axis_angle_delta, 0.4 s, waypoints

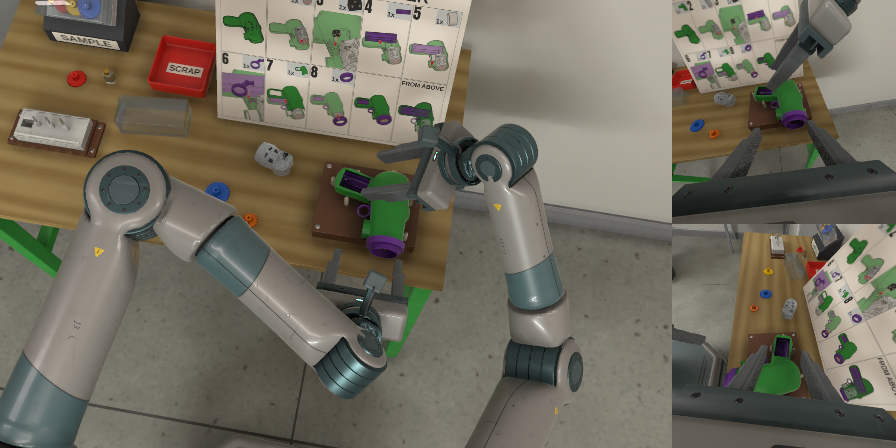R 691 -117 125, 13 63 -77, 98 -20 0, 62. L 538 -124 121, 72 1 -69, 0 -100 -1, 85. Base. Camera 210 -124 1150, 35 6 -94, 18 -98 1

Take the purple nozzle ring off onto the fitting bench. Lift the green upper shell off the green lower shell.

right position: -0.1 0.1 -0.1; rotation: -0.86 -0.35 -0.37 0.1
left position: 1.8 -2.9 -3.4; rotation: -0.59 0.79 -0.16 0.7; gripper: 8.4
base: 0.0 0.0 0.0
